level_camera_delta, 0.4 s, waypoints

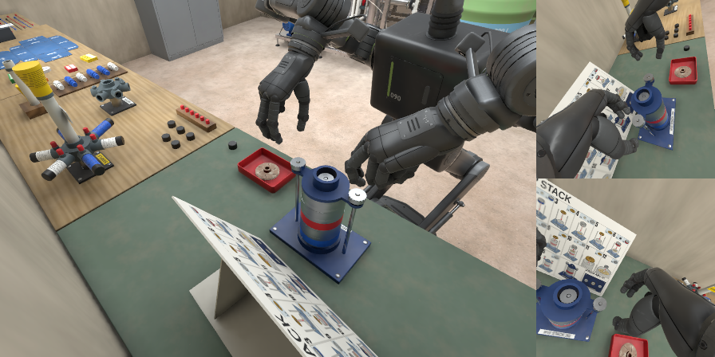R 23 323 473, 7 99 -12, -83 -1 -56, 44, tips 15 17 124, 23 76 126, 6 76 125, -9 40 64, -21 39 59. L 163 325 336, 2 99 14, 100 -1 -9, 45, tips 15 -17 124, 23 -77 125, 6 -76 125, -10 -41 65, -22 -39 59. Camera 583, -3 69 72, 100 5 0

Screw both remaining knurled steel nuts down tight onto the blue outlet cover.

R464480563507466507500t500500500i500500500m500499500r500500501l500500501 L552484473492464499500t500500500i500499500m500500500r500500501l500500500
